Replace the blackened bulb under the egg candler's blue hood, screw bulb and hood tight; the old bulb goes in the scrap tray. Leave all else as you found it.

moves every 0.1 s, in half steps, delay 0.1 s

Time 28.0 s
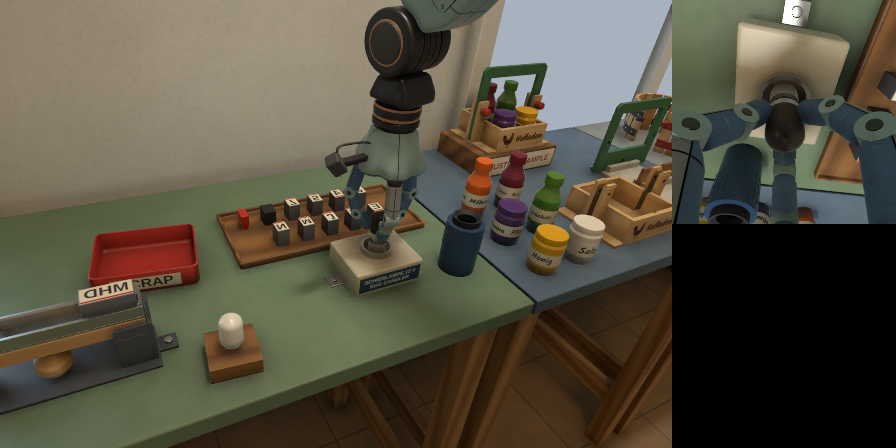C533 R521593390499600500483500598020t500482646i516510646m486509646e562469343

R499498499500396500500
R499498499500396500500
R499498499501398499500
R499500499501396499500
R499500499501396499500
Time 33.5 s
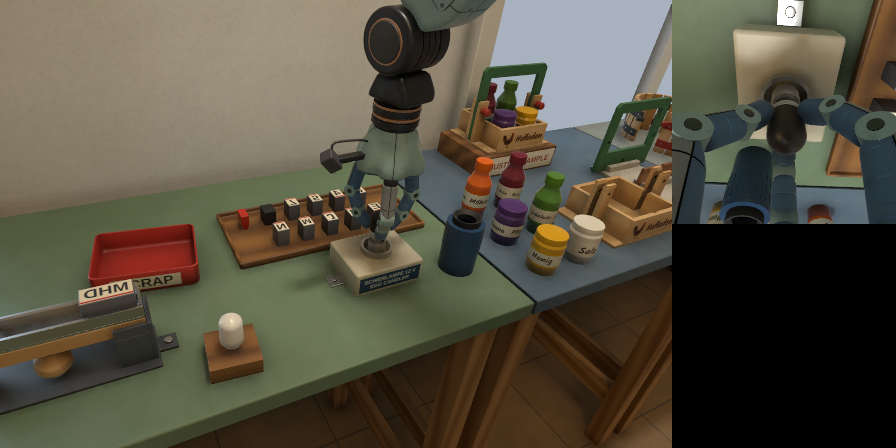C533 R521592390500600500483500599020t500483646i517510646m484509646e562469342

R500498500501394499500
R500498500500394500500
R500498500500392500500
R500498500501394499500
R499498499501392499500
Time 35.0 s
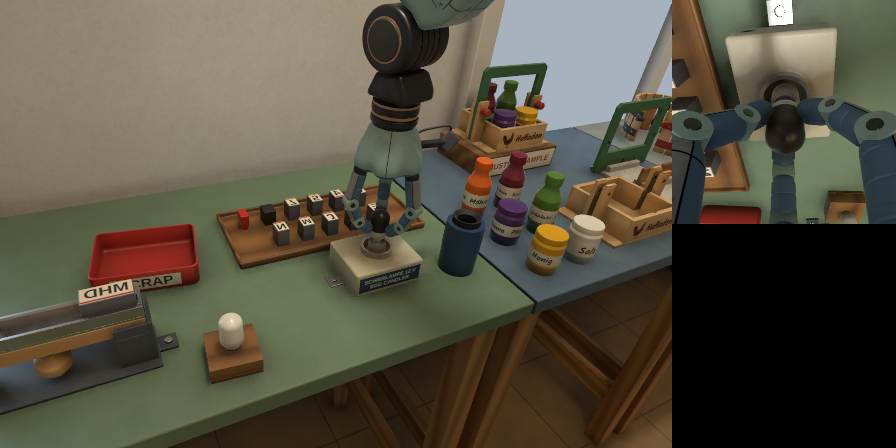C533 R520592390500600500502500400020t500483646i517509646m484509646e562469342

R501498499500426500500t500501500i499500500m500499500
R501498499500456500500t500498500i502501500m498501500
R501500499500482500500t500497500i503502500m497502500
R501500499500520500500t500494500i505503500m496504500
R501500499500566500500t500494499i504502500
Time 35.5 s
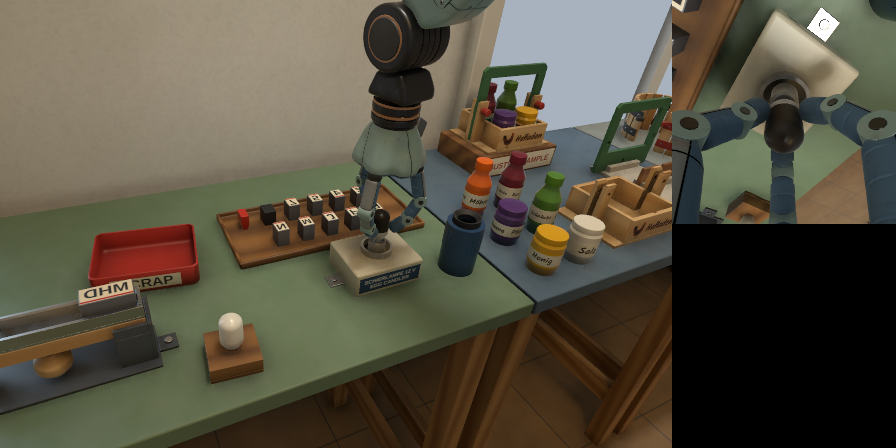C533 R520592390500600500547500412026t500479647i519511646m481509647e562469342

R500500500500598500500t500496500i502501500
R500500500500606500500t500499500
R500500500500606500500
R500500500499606501500
R500500500499606501500
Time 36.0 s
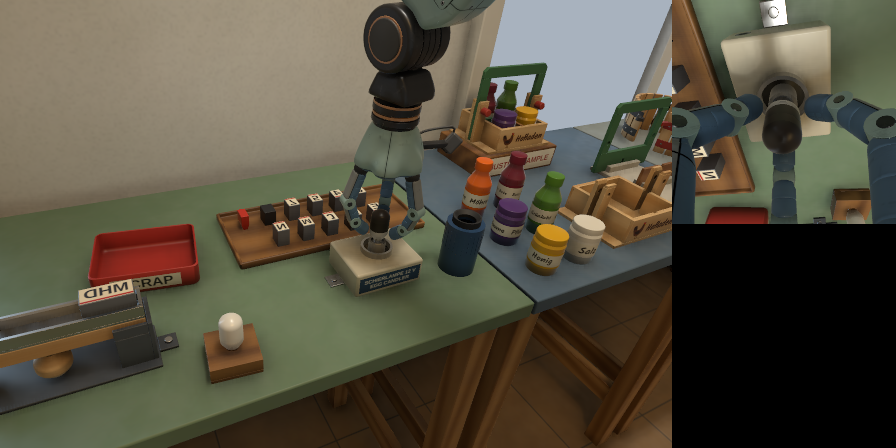C533 R521592390500600500467500405035t500474647i522513646m478513647e562468342

R500500500500604500500
R500500500500604500500
R500500500499608501500
R500500500499608501500
R500500500499608501500
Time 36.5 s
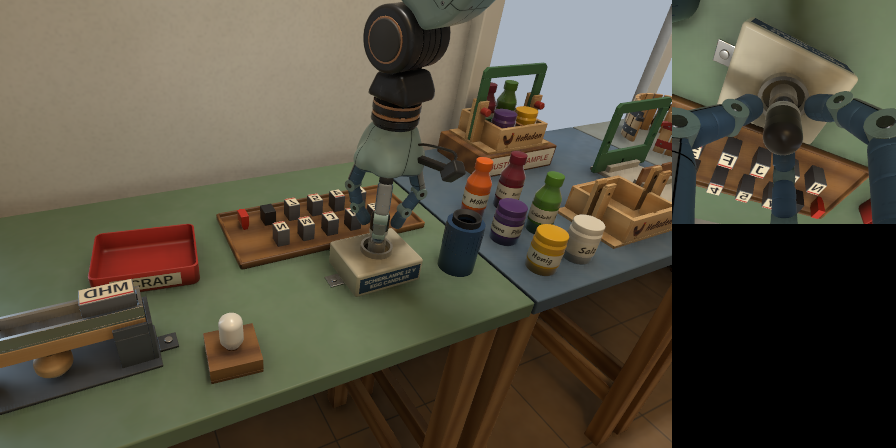C533 R521592390500600500401500486035t500474647i522513646m478513647e562468342

R500500500499606501500
R500500500500606500500
R500500500499606499500t500501500
R500500500499606501500
R500500500499606501500
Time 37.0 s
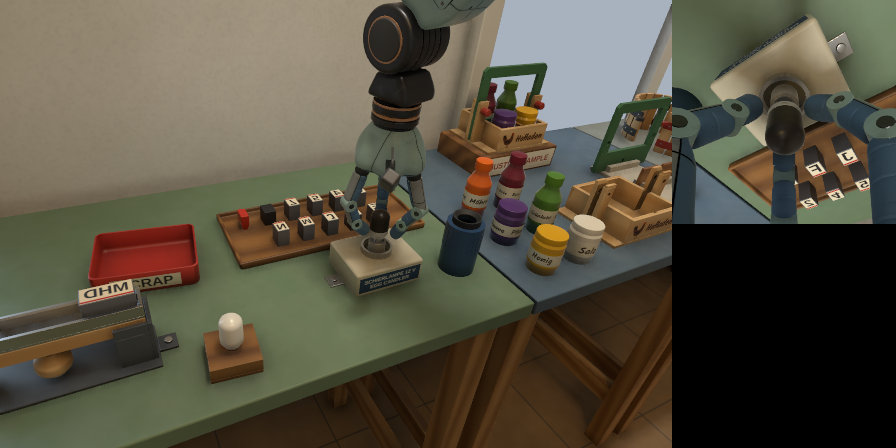C533 R521592390500600500434500575034t500475647i522513646m478513647e562469342

R500500500500608500500
R500500500500608500500
R500500500499606501500
R500500500499604501500
R500500500500606500500
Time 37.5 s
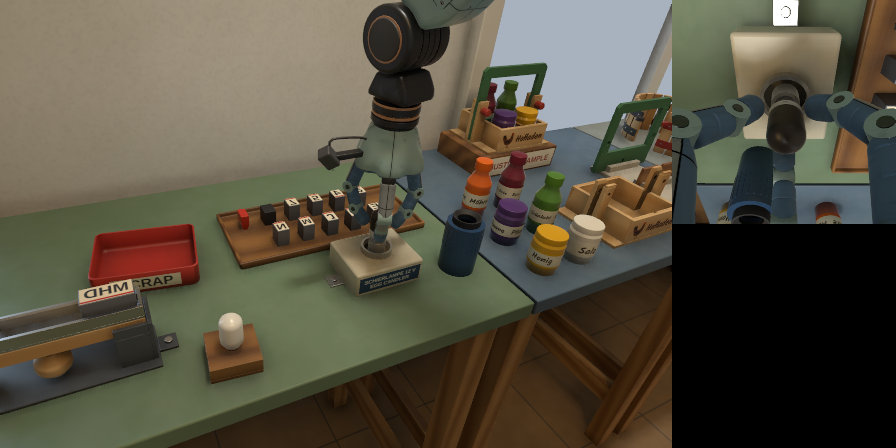C533 R521592390500600500518500598034t500475647i522513646m478513647e562469342

R500500500500596500500t500505500i496498500m505497499
R500500500500572500500
R500500500500546500500t500505500m505497500
Rt500505500i496498500m504498500
R500500500500480500500t500501500i501500500m504498500
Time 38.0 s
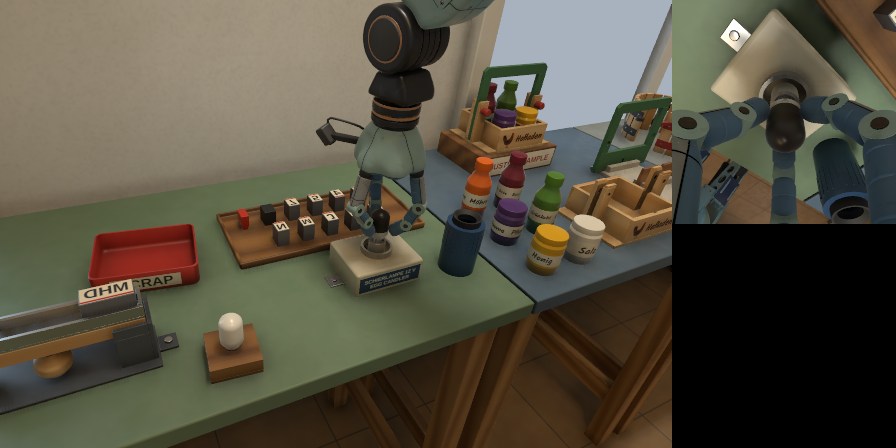C533 R521592390500600500581500559026t500480647i519511646m482510646e562469342

R500500500500434500500t500503499i497498499m503498499
R500500500500404500500t500509495i489493494m511494494
R500500500500398500500t500515492i481488489m519490488
R500500500500394500500t500517492i479487488m521488487
R499498501503396500500m521489487
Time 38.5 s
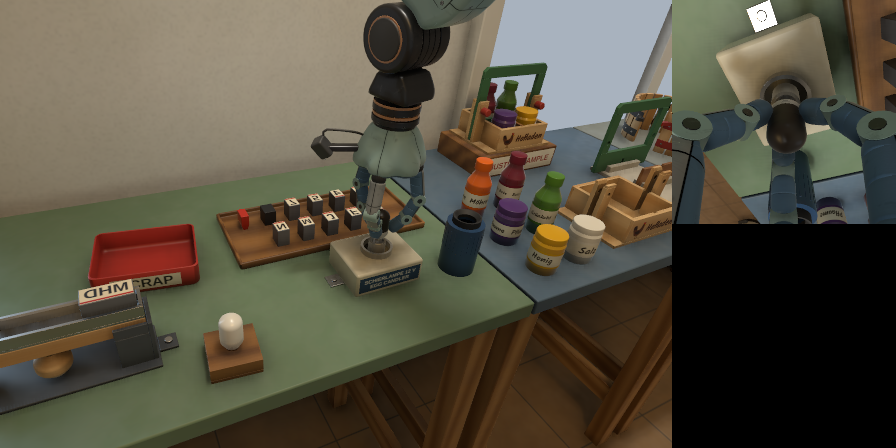C533 R521592390500600500533500595021t500483646i517511646m484509646e562469342

R499498501503392500500
R500498500500394500500
R499498499499396499500t500515492i481487488
R499498499501392499500
R499498499501394499500
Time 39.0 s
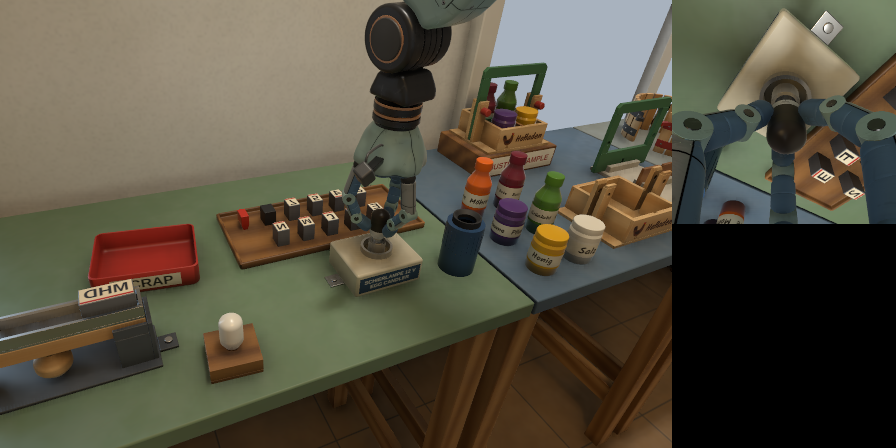C533 R521592390500600500431500572020t500483646i517511646m484508646e562468342

R499498499500396500500
R499498499500394500500
R498498496500394500500m522491487
R498498496501394499500
R500498497501394499500
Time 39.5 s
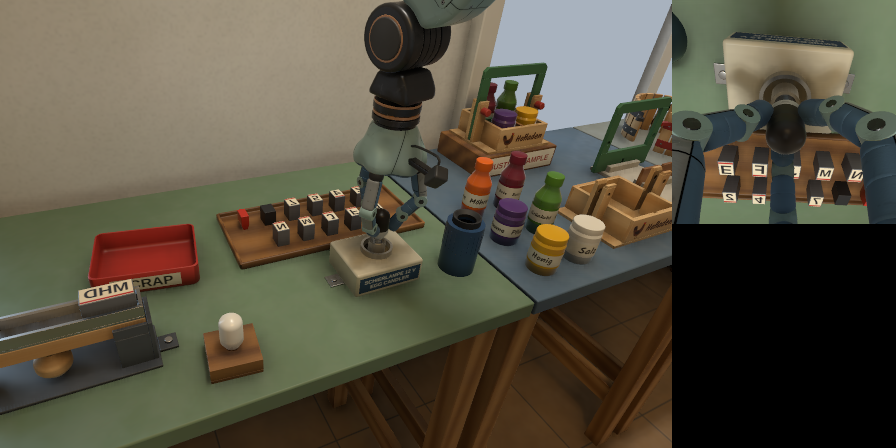C533 R521592390500600500400500491020t500483646i516510646m484508646e562469342

R500498497500394500500
R501498496500394500500
R501498496501392499500
R501498496501392499500
R501498496500396500500
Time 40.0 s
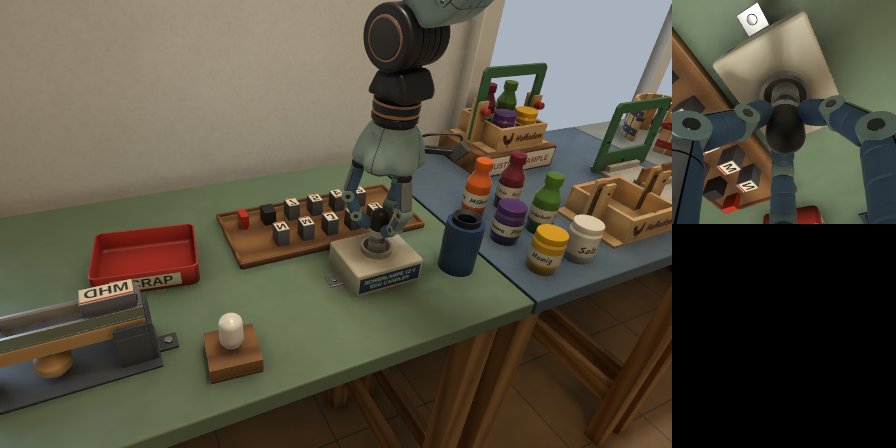C533 R520592390500600500454500411020t500483646i517510646m484508646e562468342

R503498497500394500500
R503498497501406499500t500508496i490493495m512496494
R503498497501428499500t500500501i499500500m501500500
R503498497499454499500t500498500i502501500m498501500
R501500499499480499500t500497500i503502500m497502500
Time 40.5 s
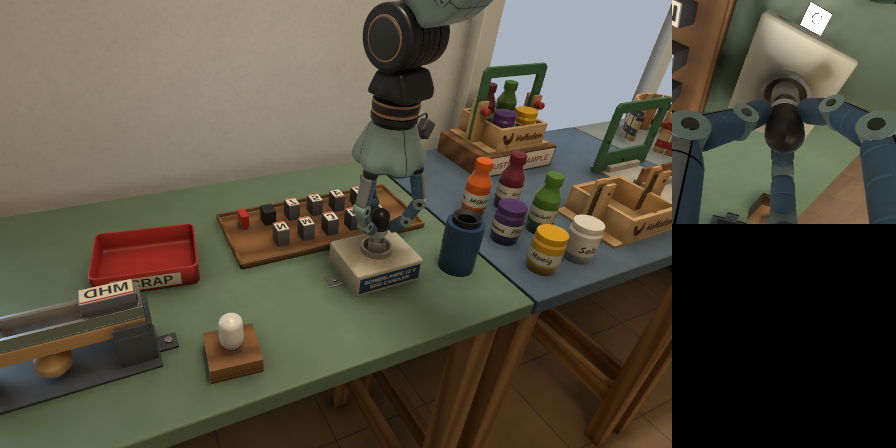C533 R520591390500600501539501408022t500481646i517510646m484508646e562468342

Rt500498499
Ri501501500m498502500
hold
R500500500500524500500
R500500500500566500500t500499500m499501500
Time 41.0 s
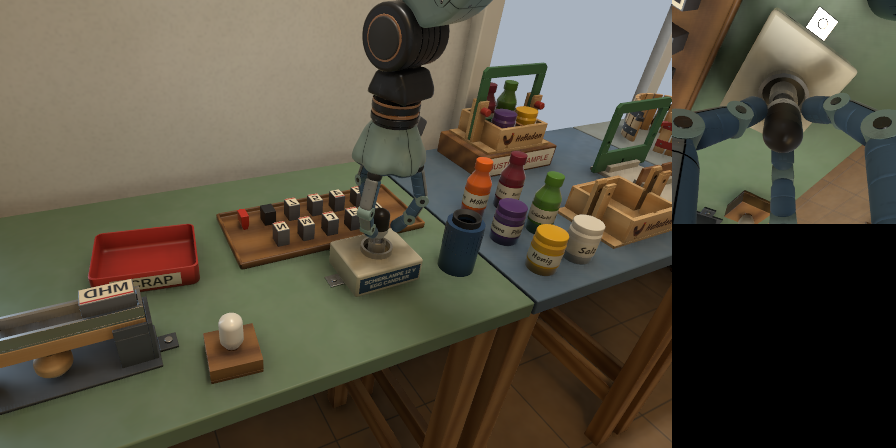C533 R520591390500600500541500409029t500478646i520512646m480510646e562468342

R500500500500596500500
R500498500499604501500t500499500i501500500
R500498500499606501500t500499500m499501500
R501500501500606500500t500499500
R500502500500606500500
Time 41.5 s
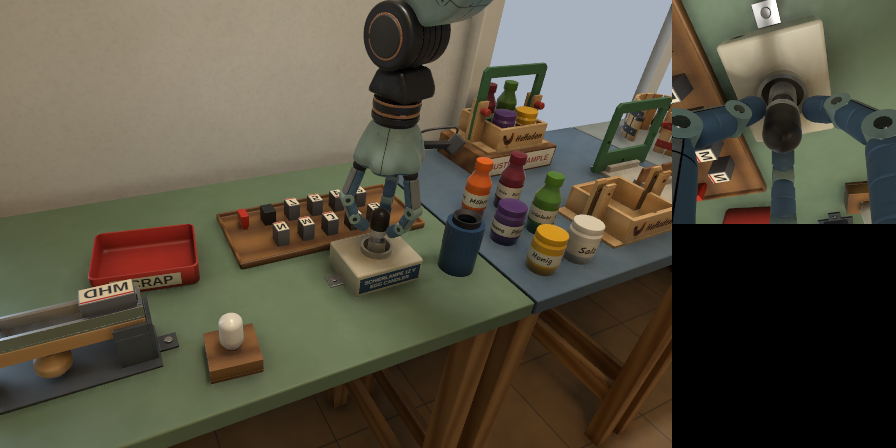C533 R521591390500600500458500409031t500476646i520512646m479511646e562468342

R500500500500604500500m500501500
R500500500500606500500t500499500
R500500500499606501500
R500500500499606501500
R500500500500606500500
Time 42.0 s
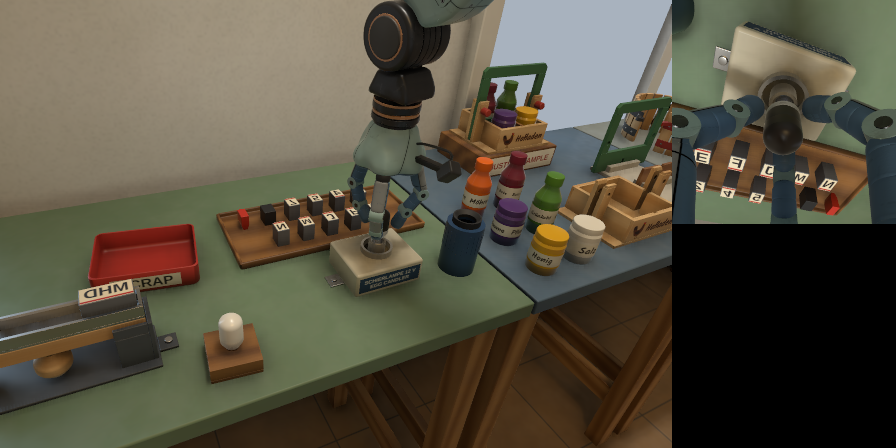C533 R521591390500600500400500496033t500475646i521512646m479512646e562468342

R500500500500606500500
R500500500499604501500
R500500500499608501500
R500500500500606500500
R500500500500604500500
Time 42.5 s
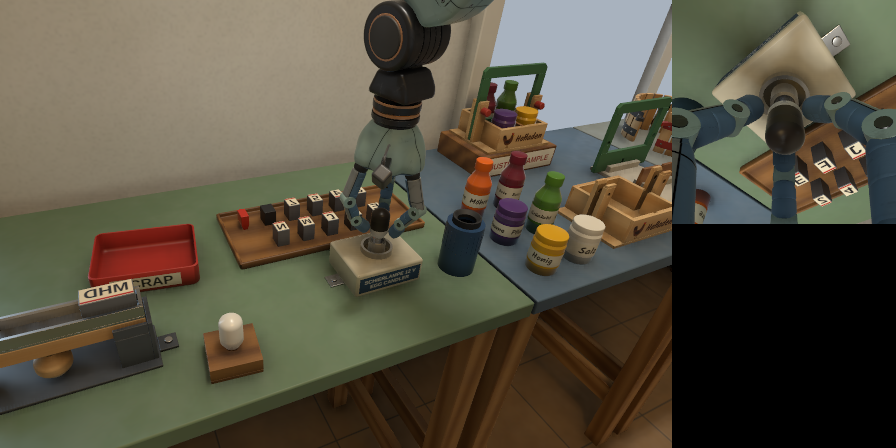C533 R521591390500600500443500582033t500475646i521512646m479512646e562468342

R500500500499606501500
R500500500499606501500
R500500500500606500500
R500500500500604500500
R500500500500606500500
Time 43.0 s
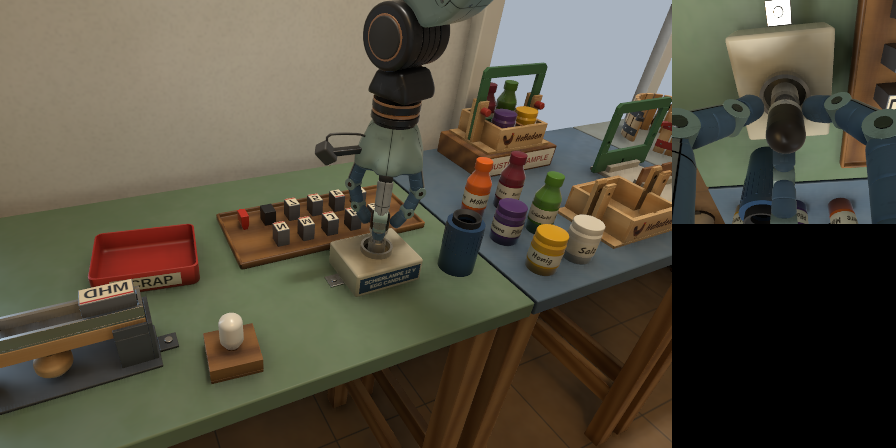C533 R521591390500600500528500596033t500475646i521512646m479512646e562468342

R500500500499594501500t500504500i497498500m504498500
R500500500499572501500
R500500500500546500500t500504500m504498500
R500500500t500504500i497498500m504498500
R500500500500480500500t500504500i501501500m504498500
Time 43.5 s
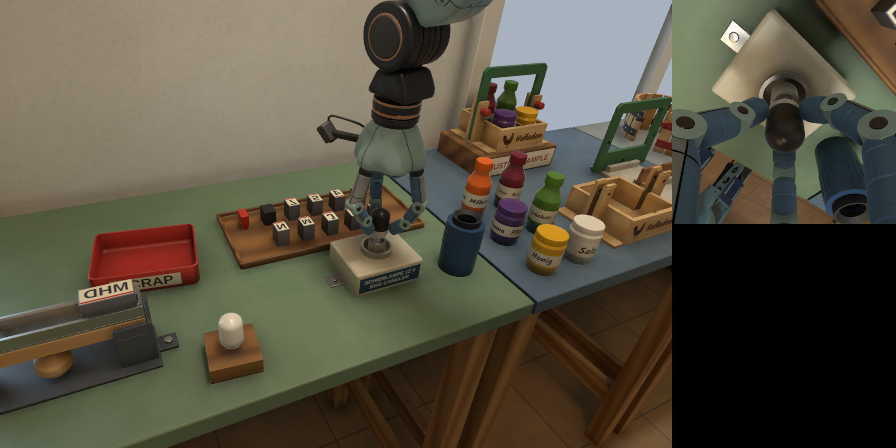C533 R521591390500600500582500558025t500480646i519510646m483510647e562468342

R500500500500434500500t500499500i500501500m500499500
R500500500501406499500t500505497i491495496m508495496
R500500500501396499500t500511494i484491492m515492491
R500500500500394500500t500516492i479487488m522489487
R500498500500392500500i480488488
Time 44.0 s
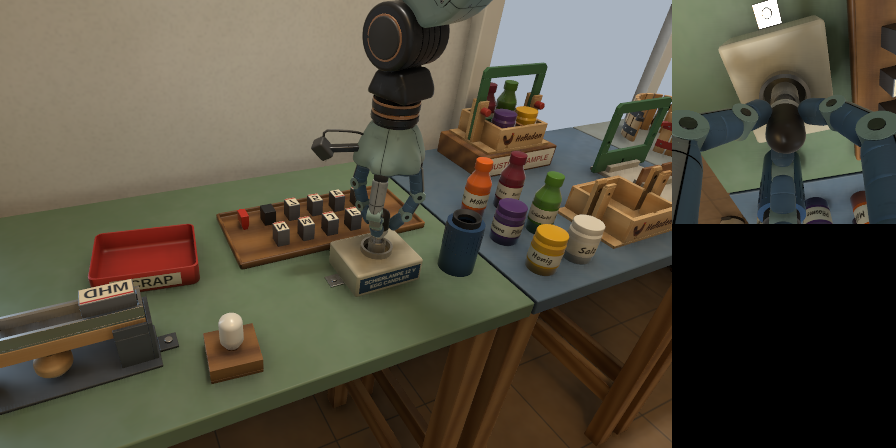C533 R521591390500600500513500599021t500482645i517510646m484508646e562468342

R500498500500394500500
R499498499500396500500
R499498499500394500500
R499498499500394500500
R499498499501396499500
